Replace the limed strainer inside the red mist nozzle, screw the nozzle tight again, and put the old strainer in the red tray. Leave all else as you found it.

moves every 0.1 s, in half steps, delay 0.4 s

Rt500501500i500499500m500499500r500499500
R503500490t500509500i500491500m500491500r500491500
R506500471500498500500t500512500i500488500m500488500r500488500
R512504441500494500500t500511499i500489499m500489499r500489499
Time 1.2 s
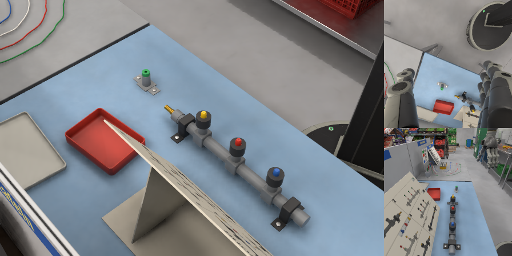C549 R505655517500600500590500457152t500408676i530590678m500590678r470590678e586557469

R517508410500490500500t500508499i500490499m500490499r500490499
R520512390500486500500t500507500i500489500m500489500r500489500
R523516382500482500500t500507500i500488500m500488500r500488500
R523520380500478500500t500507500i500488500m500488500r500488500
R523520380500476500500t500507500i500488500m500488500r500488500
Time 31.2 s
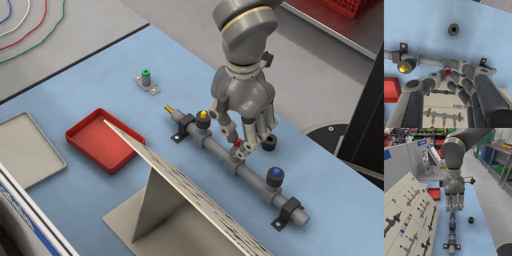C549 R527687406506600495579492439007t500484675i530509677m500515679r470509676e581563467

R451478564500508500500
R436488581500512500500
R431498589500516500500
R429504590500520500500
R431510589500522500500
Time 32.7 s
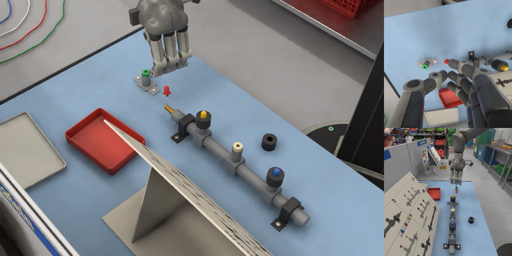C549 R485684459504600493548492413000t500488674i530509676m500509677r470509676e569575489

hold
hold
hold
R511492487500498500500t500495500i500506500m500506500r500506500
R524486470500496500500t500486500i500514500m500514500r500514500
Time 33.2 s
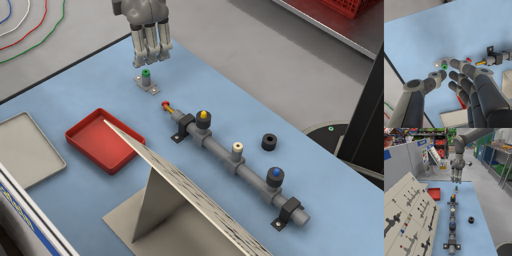C549 R477688470504600492542492410004t500485676i530513678m500512678r470513678e565584492

R542482447500492500500t500481500i500518500m500518500r500518500
R559478425500490500500t500484500i500515500m500516500r500515500
R568476415500486500500
R569478411500480500500
R569482411500478498500r500502500
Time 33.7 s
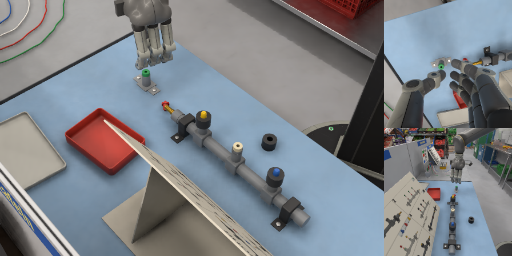C549 R479687466503600492544492410013t500481676i530518678m500517678r470518678e566581491

R569484409500476498500i500501500
R569484409500476500500
R571486408502476500500
R571492408502478498500
R569498411500480498500
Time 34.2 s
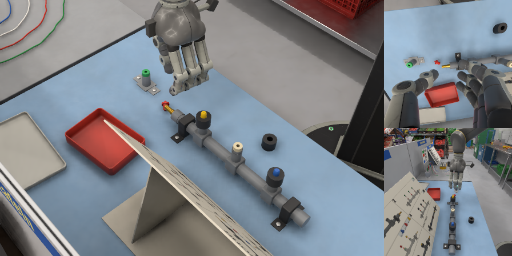C549 R497681444504600493557492418044t500465676i530532678m500533678r470532678e575567483

R566506415500484498500
R558512423500488500500
R540520449500492500500
R520522474498496500500
R506514494498498500500
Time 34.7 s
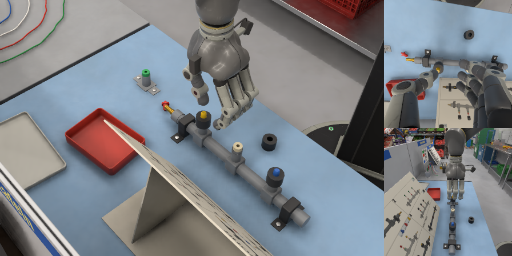C549 R517679418506600495574492433045t500465676i530533678m500533678r470533678e582560473

R500504500
hold
R500500500
R500504502t500505500i500495500m500496500r500496500
R500518500500500498500t500513500i500488500m500488500r500488500
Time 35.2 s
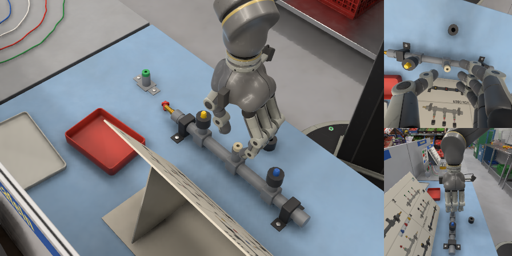C549 R526683406506600495578492438045t500465676i530533678m500533678r470533678e583561466

R500532500i500488500m500488500r500488500
R498534500t500513500i500487500m500488500r500488500
R500526500t500502500i500499500m500499500r500499500
R502516500t500505498i500497499m500497499r500497499
R500508500t500505500i500495500m500495500r500494500
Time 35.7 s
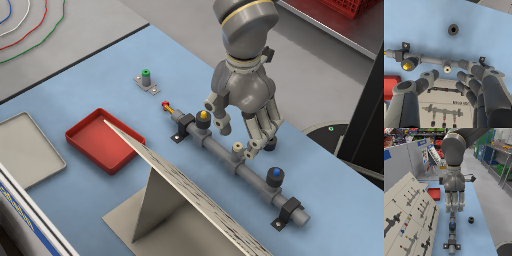C549 R527685406506600495578492438038t500469676i530529678m500530678r470530678e582562466

R500504500t500505500i500495500m500495500r500495500
Rt500499500i500496500m500501500r500495500
Rt500501499i500501499m500499499r500501499
Rt500504498i500500499m500497498r500500499
Rt500506498i500499499r500500499
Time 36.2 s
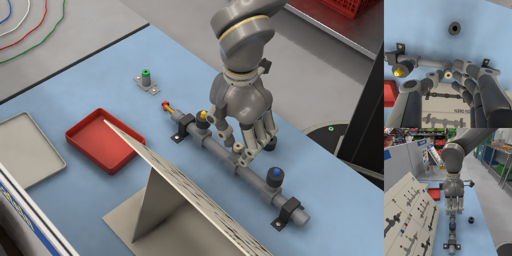C549 R526691406507600495578492438017t500480675i530519678m500520678r470519678e580565465

hold
R500498500t500506498m500496499
R500484500r500499500
R502468498
R502458500i500499500m500495499
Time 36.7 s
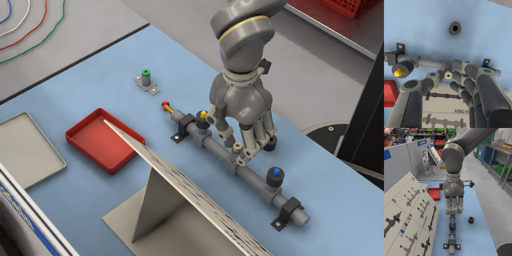C549 R526692406507600495578492438015t500481675i530516677m500519678r470516677e580565465

R500458504r500499500
R496474524500502500500m500494498
R492496549500506500500
R487514573500512500500m500493498
R485526591500516498500
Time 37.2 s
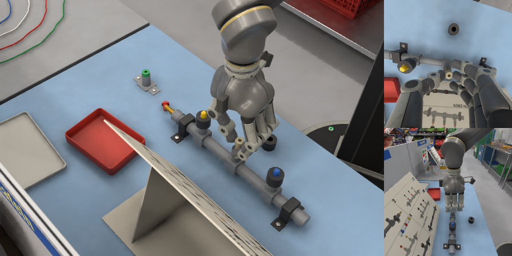C549 R527686406506600495578492438014t500483675i530515677m500520678r470515677e582562466

R485532599500520498500
R485536597500522500500t500504499
R485542595500522500500
R487546589502518500500
R489548573502512500500
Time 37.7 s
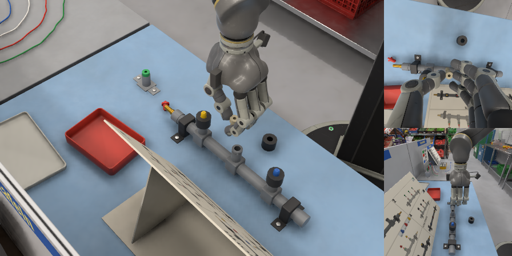C549 R524685421506600494573492432013t500483675i530514677m500520678r470514677e583558474

R494548551500508500500
R496540524
R498528506
R500516500
R502510500
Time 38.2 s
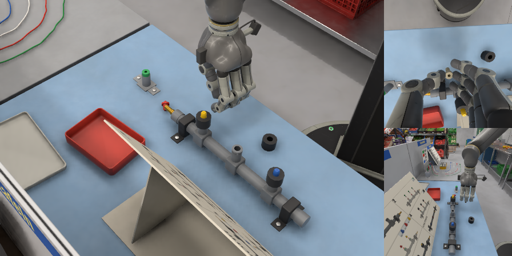C549 R520697446506600494559492420013t500483675i530514677m500520678r470514677e579560485

hold
hold
hold
Rt500503499i500499500m500495499
R500500500t500501500i500499500m500498500
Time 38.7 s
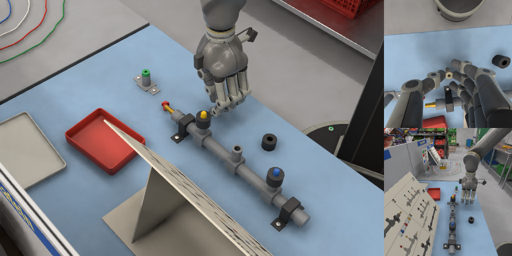C549 R519705449505600493558492419013t500483675i530514677m500520678r470514677e576564486

Rt500499500i500501500m500501500r500501500
R500498500t500498500i500503500m500502500r500503500
R500490500t500496500i500505500m500503500r500504500
R500480500t500495500i500506500m500504500r500505500
R500470500t500487501i500514501m500511500r500513501
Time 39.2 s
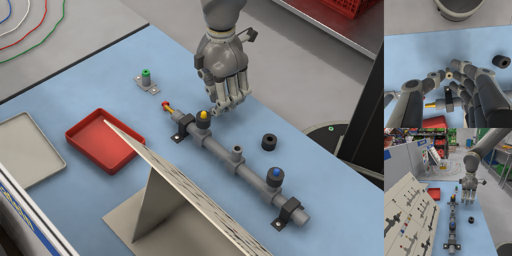C549 R519705449505600493558492419014t500483675i530513677m500520679r470514677e576564486

R496466500t500486500i500515501r500514501
R477466510500502500500r500512501
R452470524500504500500t500493500m500503499
R423476540500508500500r500503500
R403482549500512500500i500501500
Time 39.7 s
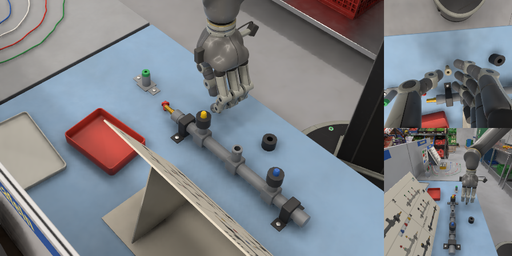C549 R519699450505600493558492419030t500474676i530524678m500528679r470523678e578562487

R394486554500514500500
R394492554500516500500
R398498552500516500500
R407504547500512502500
R430510535500508502500
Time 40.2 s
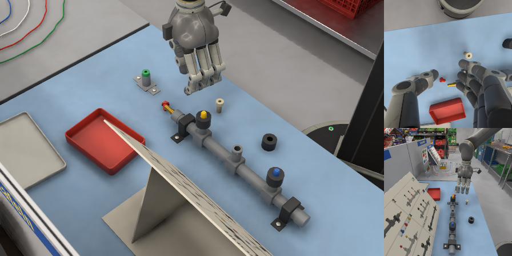C549 R500692459505600493552492415044t500466676i530533678m500533678r470533678e575566490

R459512519500506502500
R483508507
hold
hold
hold
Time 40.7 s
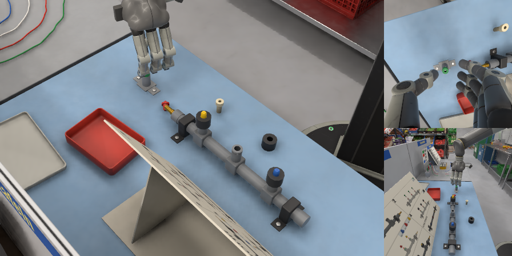C549 R476693471505600492542491410044t500465676i530533678m500533678r470533678e564586492

R500520498t500508500i500492500m500492500r500492500
R500538496t500512500i500488500m500489500r500488500
R500538496t500512500i500488500m500489500r500488500
R500526498500500502500t500512500i500488500m500488500r500488500
R500518500t500502500i500499500m500499500r500499500
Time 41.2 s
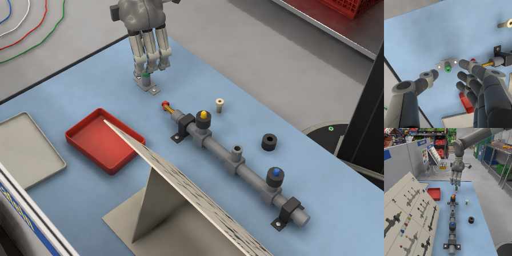C549 R475694472504600493541492409044t500465676i530533678m500533678r470533678e563589492

R500510500t500505498i500497499m500498499r500497499
Rt500504500i500496500m500496500r500496500
Rt500503499i500497499m500498500r500497499
Rt500505499i500497500m500497500r500497500
Rt500506498i500498499m500496499r500498499
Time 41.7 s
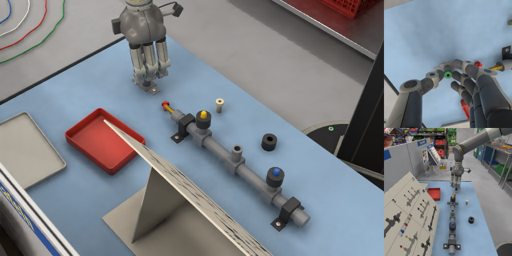C549 R475702471503600493541492409018t500479676i530519678m500520678r470519678e562594492

Ri500498499r500498499
Ri500498499m500495498
R500498500
R500486500r500499500
R500472500
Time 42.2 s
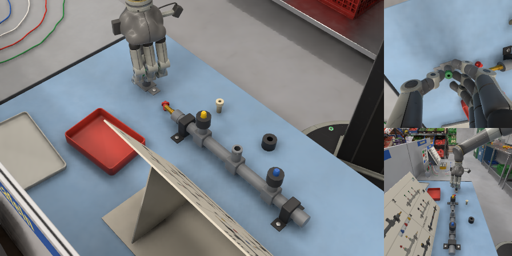C549 R475703471503600493541492409014t500482675i530515677m500519678r470515677e562594492

R502458500
R504450498
R513440483500498500500
R526436466500496500500
R542442447502494498500
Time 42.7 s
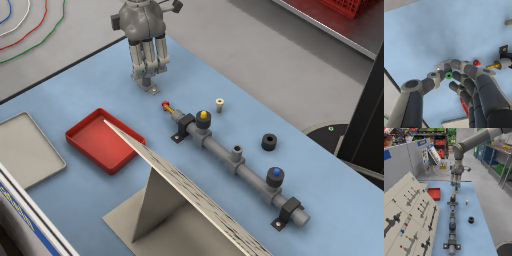C549 R475698471503600493541492409013t500482675i530514677m500519678r470514677e562592492

R553452432502492498500
R556464424500488498500
R560470421500484498500
R562478421500482500500e527460480
R560482419500480500500
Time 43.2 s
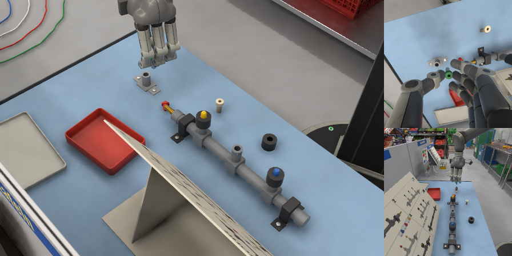C549 R482683462503600493545493411013t500482675i530514677m500519678r470514677e568578489

R562486419500478498500
R562488419500478498500
R562492419500478498500
R562494419500478500500
R562502419500480500500
